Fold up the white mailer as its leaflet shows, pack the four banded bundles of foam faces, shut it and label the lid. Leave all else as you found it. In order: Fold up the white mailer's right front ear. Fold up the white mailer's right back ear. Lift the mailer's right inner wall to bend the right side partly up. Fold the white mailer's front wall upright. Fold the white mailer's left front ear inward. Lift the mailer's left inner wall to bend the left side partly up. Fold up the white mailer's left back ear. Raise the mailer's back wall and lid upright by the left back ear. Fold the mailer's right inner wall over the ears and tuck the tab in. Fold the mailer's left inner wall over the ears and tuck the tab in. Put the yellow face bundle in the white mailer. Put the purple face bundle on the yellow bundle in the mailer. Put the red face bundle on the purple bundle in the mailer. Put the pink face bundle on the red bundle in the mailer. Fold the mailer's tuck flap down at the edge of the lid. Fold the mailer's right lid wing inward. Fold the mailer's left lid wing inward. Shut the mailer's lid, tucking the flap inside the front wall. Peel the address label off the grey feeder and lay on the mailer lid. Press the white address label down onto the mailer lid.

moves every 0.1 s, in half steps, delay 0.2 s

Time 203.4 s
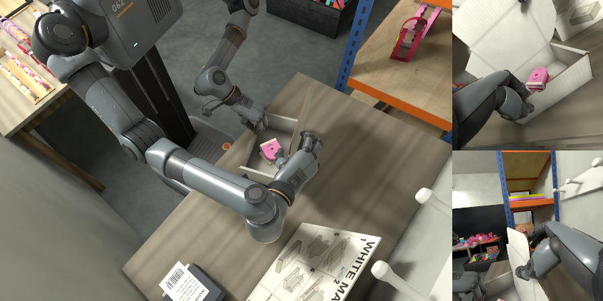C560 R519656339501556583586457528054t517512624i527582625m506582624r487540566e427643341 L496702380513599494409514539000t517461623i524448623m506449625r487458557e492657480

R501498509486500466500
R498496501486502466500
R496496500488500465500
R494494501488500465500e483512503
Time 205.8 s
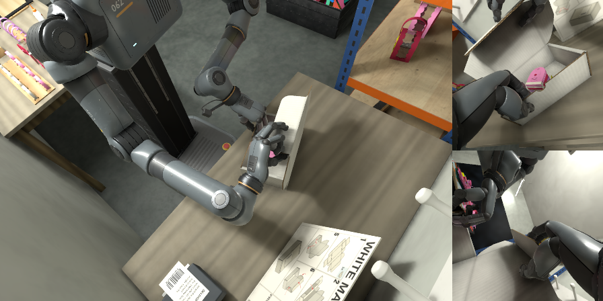C560 R514665347579532552485428568048t512518623i527584625m506582624r487540566e409659351 L496702380513599494409514539000t517461622i524447623m506449625r486457556e492656480

R470510483508500521500t502493501r500499500
R476502484507500515500t505500501
R490502492t505503501
Rt504504500
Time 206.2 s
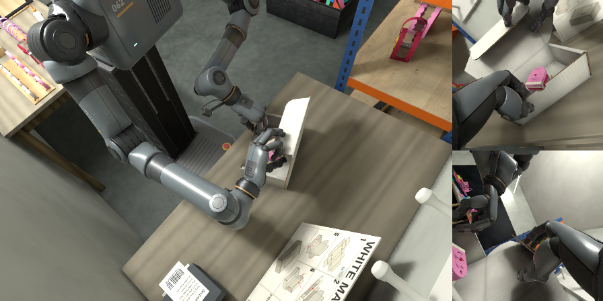C560 R510670345574540553494424565058t512507623i527582625m506582624r487541567e407660350 L496702380513599494409514539000t517461622i524447623m506449625r486457556e492657480

hold
R497502495502500503500
R482500483510502512500i500497500
R468498471518504522500i500496500 L498512501
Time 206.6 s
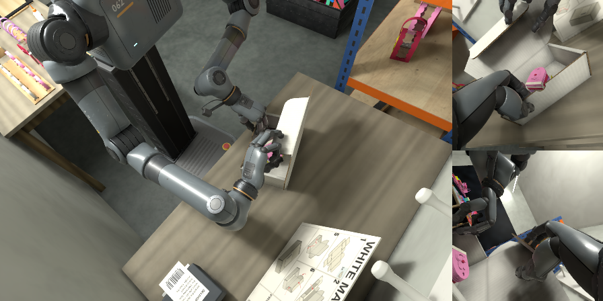C560 R510670345574541554495423564055t516511624i527584625m506582624r487540567e406660349 L496702380513599494409514539000t517461623i524447623m506449625r486457556e492657480

R471500469525506525500
R482502471528510522500i500496500
R490504473530512521500
R495504477529512520500i500497500
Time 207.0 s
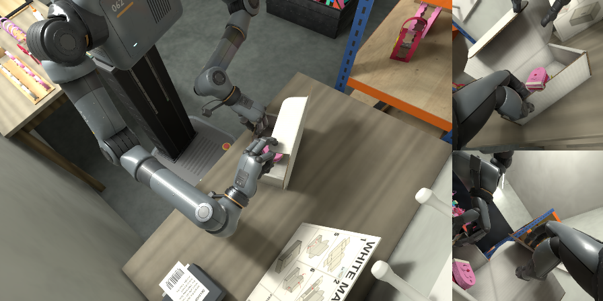C560 R504670339569543557510415552055t516511623i527583625m506582624r487540567e402660349 L496702380513599494409514539000t517461622i524447623m506449625r486457556e492657480

R497506476531512519500
R497506476531512519500
R497506476531512519500m500496500
R498506475529512520500i500501500
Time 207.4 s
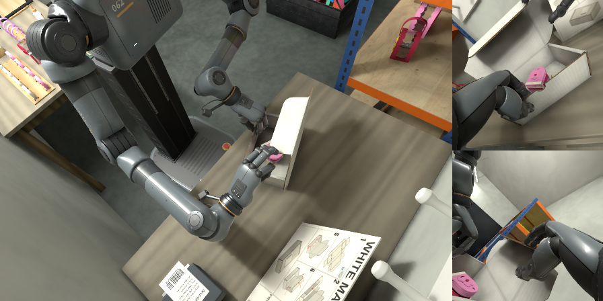C560 R503670335568540561526409531055t516511623i527580625m506585625r487540567e399661350 L496702380513599494409514539000t517461622i524447623m506449625r486457556e492657480

R498506475529514520500m500499500
R497504476531514519500i500502500
R496504479531512519500m500501500
R496504479531512519500e476504503
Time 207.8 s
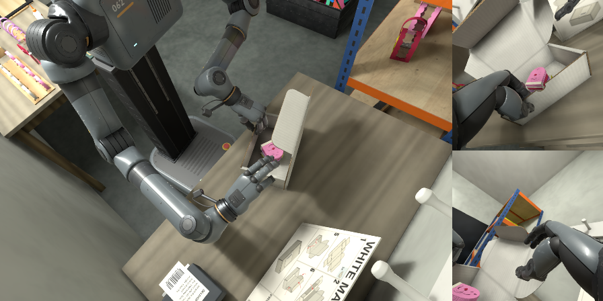C560 R502671330569537563541409508053t516511623i527581625m506581625r487540567e396663351 L496702380513599494409514539000t517461623i524447623m506449624r486457556e492657480

R498506478529512520500 L499512503
R498506478529512520500
R496504479531512519500 Lt505471486m500518488
R495504477529514517500
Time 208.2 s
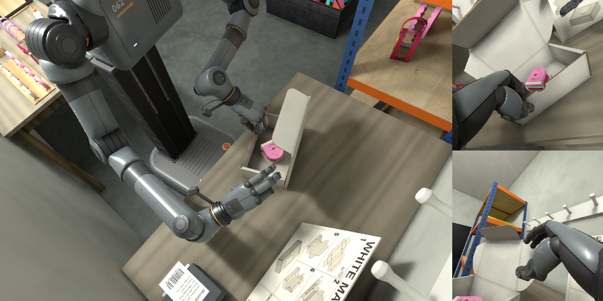C560 R501672325569532565554417484054t516511623i527582625m506582625r487540567e392664352 L496702380513599494409514539000t517461623i524447623m506449624r486457556e492657480

R497504476528514518500
R498504478529512520500
R496504479531512519500
R496504479531512519500
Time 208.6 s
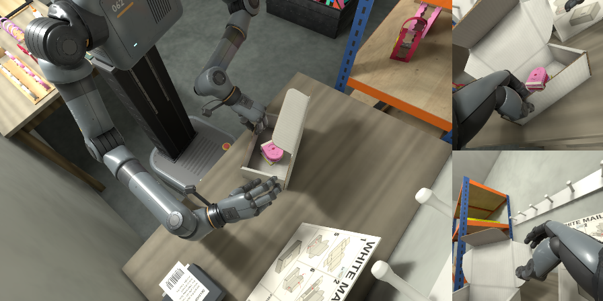C560 R500672320571528565562431462054t516511623i527582625m506582625r487540567e387664354 L496702380513599494409514539000t517461623i524448623m506449624r486457556e492657480

R496506479531512519500
R497504476528514518500
R498504478528514518500
R500504477529512520500e472486478
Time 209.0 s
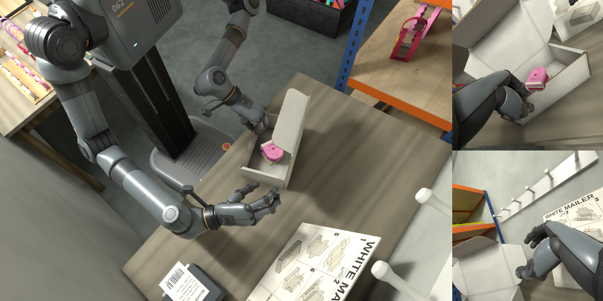C560 R499673315573523564566452443054t516511623i527582625m506582625r487540567e382664354 L496702380513599494409514539000t517461623i524448623m506449624r486457556e492657480

R506504475531512519500e475480471
R514504473529512517500
R536504470525510517500
R557504467520508513500
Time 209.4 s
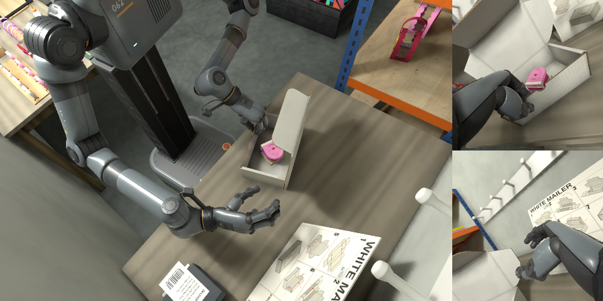C560 R500674310576520562565475428054t516511623i527582625m506582625r487540567e376661350 L496702380513599494409514539000t517461623i524448623m506449624r486457556e492657480

R565502471511506507500
R560502479
R546500487
R531502493
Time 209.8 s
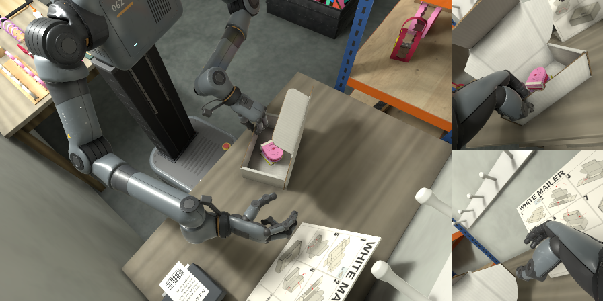C560 R511674304577518561563489423054t516511623i527582625m506582625r487540567e383658342 L496702380513599494409514539000t517461623i524448623m506449624r486457556e492656480

R514502496
hold
hold
R482500497501498502500t500502500i500498500m500498500
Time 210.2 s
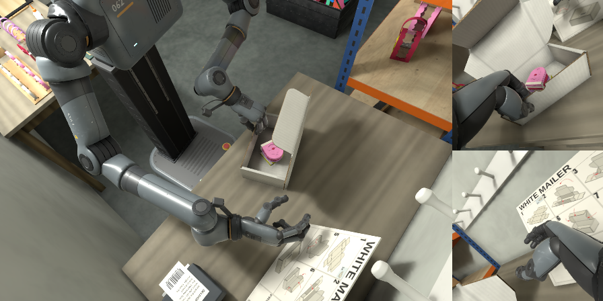C560 R517674303577518561563489423054t516511623i527582625m506582625r487540567e390657341 L496702380513599494409514539000t517461623i524448623m506449624r486457556e492656480

R471502492501496502500t501505500
R495502484500496500500t500502500
R529500482500496500500
R547500504t500499500
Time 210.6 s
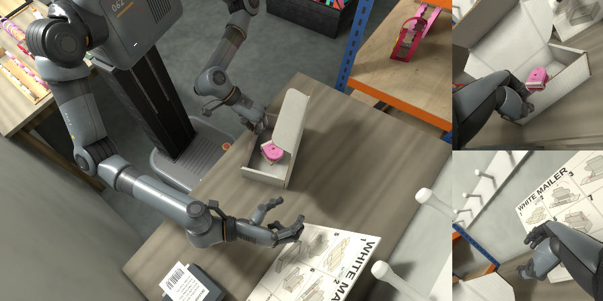C560 R513674302576519562564490424050t517514623i527580625m506580625r487540567e388657340 L496702380513599494409514539000t517461623i524448623m506449624r486457556e492656480

R544502529
R529500553
R508500561e473510510
R480502558e449510509
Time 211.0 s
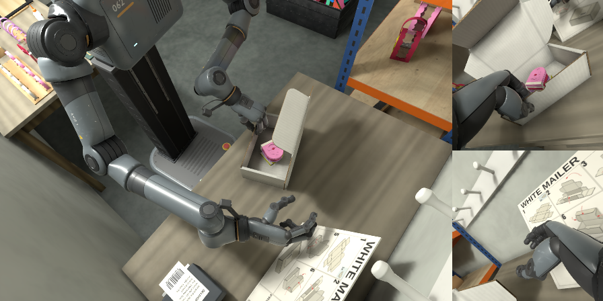C560 R522674305575519563565490425050t517514623i527580625m506580625r487540567e395656340 L496702380513599494409514539000t517461623i524448623m506449624r486457556e492656480

R457500548500498500500e435508510
R457500553497492502500e442502506
R473498559492488505500
R491498557488480510500
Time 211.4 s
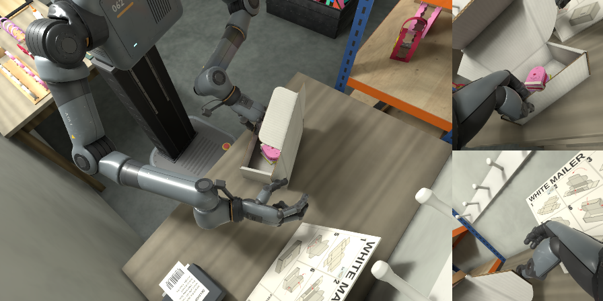C560 R516674316575519564566490426049t517515623i527580625m506580625r487540567e386658342 L495702380513599494409514539000t517461623i524448623m506449624r486457556e492657480

R502498548483474515500t500498500
R511498540483470518500
R518498536483470518500 Li499514494m500517490
R521500537484472520500t500494501
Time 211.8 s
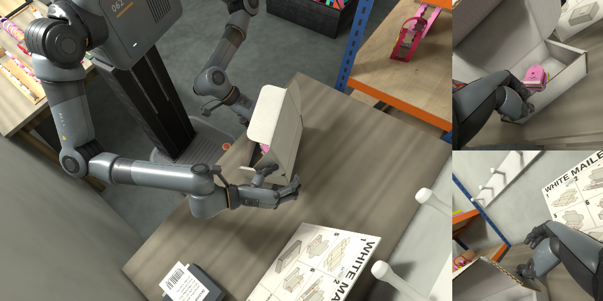C560 R513674328562532572578488438047t517516623i527580625m506580625r487540567e380655338 L495702380513599494409514539000t517462623i524448623m506450623r486457556e492657480

R522502538484472520500t499492501
R526504538484474520500t499490501 Lm500514491
R528506537486478518500t499489500 Lt504469484
R519506523491488513500t499490500
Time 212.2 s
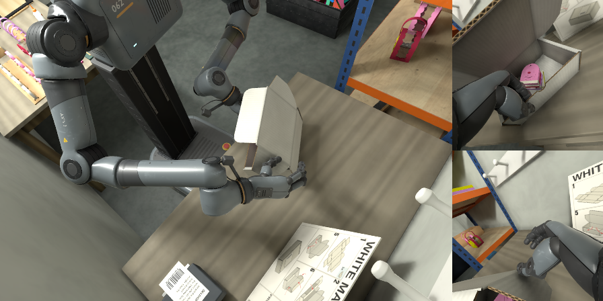C560 R517673335540548578590494457045t517518624i527580625m506580625r487540567e387649331 L495703380513599494409514539000t518463623i524448623m506451623r486457556e492657480

Rt498491500
R499504498
hold
hold
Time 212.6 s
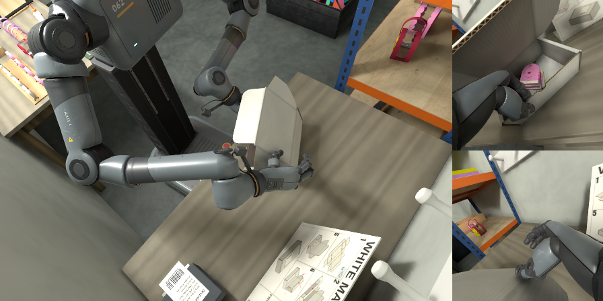C560 R519674339530555578593498465051t518513624i527580625m506580625r487540567e394646328 L495703380513599494409514539000t518463623i524448623m506451623r486457556e491657480

R504504500t498500500i500497500m500497500
R506504501t498504500i500495500m500495500 Lt503468484m500513492
R506504501m500495500
R507506500501500502500t499504500i500495500m500495500 L503508501
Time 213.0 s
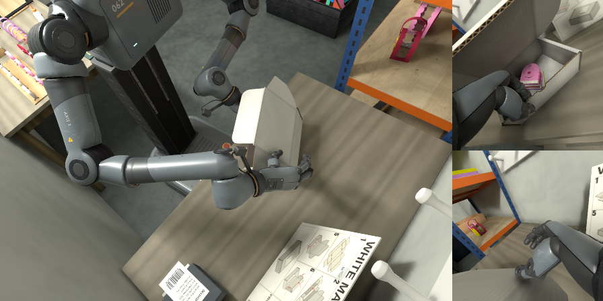C560 R520674339531555578593498464049t518513624i526579625m506579625r487540567e394646328 L495703380513599494409514539000t518463623i524448623m506451623r486457556e491657480

R508504502t499504500i500495500m500495500
R508504502t499504500i499495500m500495500
R506504501500502500500t499505500i499495500m500495500
R506504501t499505500i499495500m500495500
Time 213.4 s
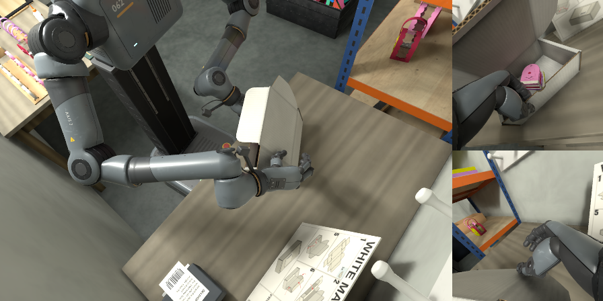C560 R521674340530555578594500465036t518519624i526572625m506572625r487540567e395646328 L495703380513599494409514539000t517463623i524448623m506451623r486457556e491657480

R508502502500500500500t499505500i499495500m500495500
R508502502t499506500i499494500m500495500
R507502500501500502500t500505500i499494500m500495500
R506502501t500506500i499494500m500495500
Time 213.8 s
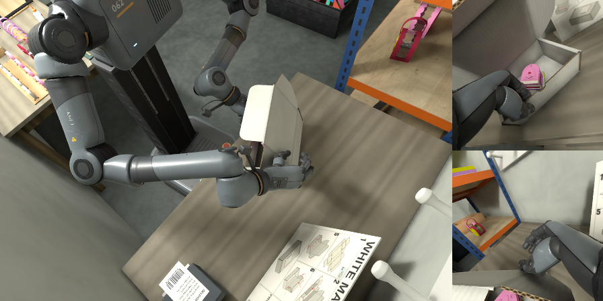C560 R522675340530555578593500464024t517526624i525566625m506566625r487540567e396646328 L495703380513599494409514539000t517463623i524448623m506451623r486457556e492657480

R507502503t500506500i499494500m500495500
R507502503t500506500i499494500m500495500 Li499514493m500512493
Rt500506500i499494500m500495500
Rt500506500i499493500m500495500
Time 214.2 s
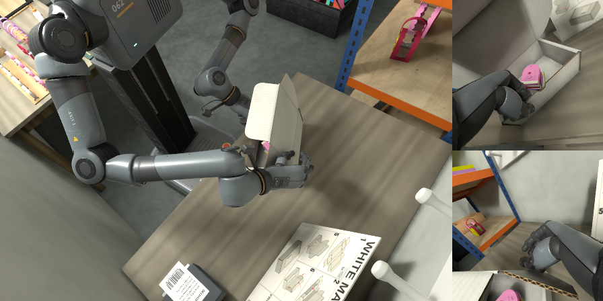C560 R523675341530555578593501464010t517533624i525559625m506560625r487540567e397646329 L495703380513599494409514539000t517463623i524448623m506451623r486457556e492657480

Rt500506500m500495500
Rt500503499i500497499m500499500
Rt501510497i500494498m500495498r500500499
Rt502519492i499490495m500491495r500500497
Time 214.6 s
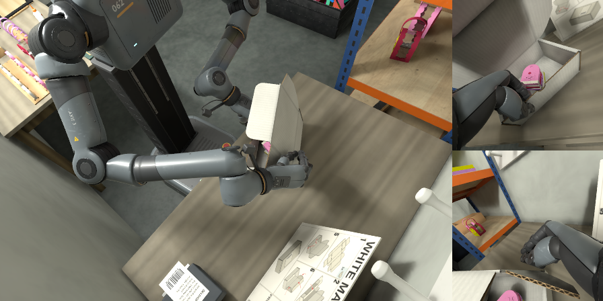C560 R523675341530555578593501464000t517539624i524553626m506555625r487540567e398646329 L496703380513599494409514539000t517463623i524448623m506451623r486457556e492657480

Rt503523490i499488494m500489494
Rt502514495i499492497m500495498r500500497
R502502496t501507497i500495498m500499500r500500498
R503500482t501498499i500503500m500506501r500500499
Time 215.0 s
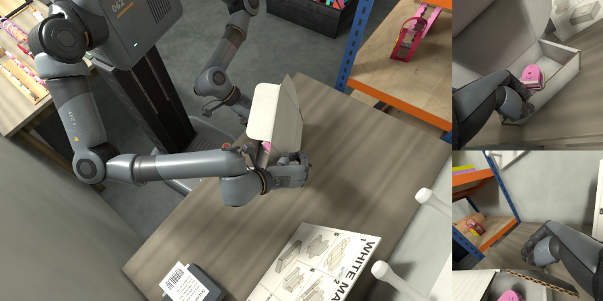C560 R523675341530555578593501464000t516544623i524552625m506550623r487540564e398646329 L496703380513599494409514539000t517462623i524448623m506451623r486457556e492657480

R503500467t500481501i501515501m500517502r500500502
R500500451t500475501i503528501m500528502r500500504
R499500442t500473501i502524500m500521501
R495500435t500483500m500515500
